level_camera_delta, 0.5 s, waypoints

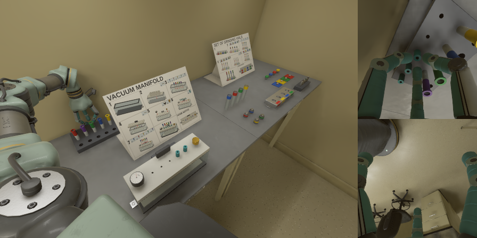R 530 170 -79, 0 100 0, 89 0 -45, 142, tips 0 -84 145, 73 42 146, -72 42 146. L -450 544 583, 0 100 0, 99 1 17, 21, tips 0 18 146, 16 -9 147, -16 -9 146. Base. Head 35 42. Camera 612, 0 68 74, 100 0 0

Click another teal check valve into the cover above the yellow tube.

R500500500t500500500i500500500m500499500 L500523500501500499501t500500500i500500500m500500500 B500500500 E500500
